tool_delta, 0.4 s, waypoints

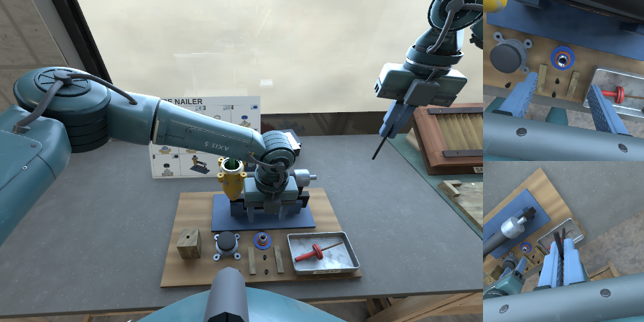R 304 239 355, -1 100 0, 94 1 -34, 4. L 62 447 286, 1 100 0, 100 -1 5, 66. Base. Head -3 42. Camera 592, 0 67 74, 100 0 0

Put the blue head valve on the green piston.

R500500500500500500496 L500498619500500500500 B500500500
